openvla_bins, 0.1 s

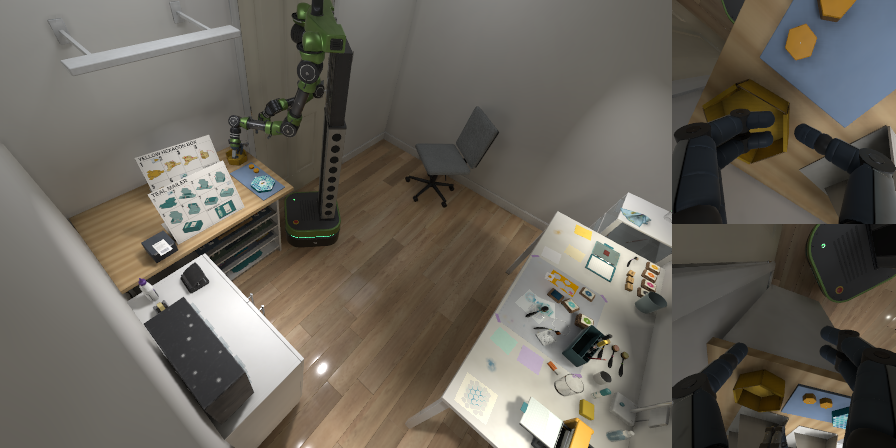R -518 -641 2224, -22 72 66, 93 36 -8, 80, tips 0 -50 145, 12 48 147, -12 48 146. L -646 -450 2067, -8 55 83, -17 82 -55, 19, tips 0 19 129, 12 -17 130, -12 -18 130. Base. Camera 2278, 10 -65 -76

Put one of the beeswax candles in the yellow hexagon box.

128 128 128 128 128 128 163 128 128 128 128 128 128 128 128 128 130 128 127 127 129 130 39 128 128 128 128 128 128 128 128 128 128 128 128
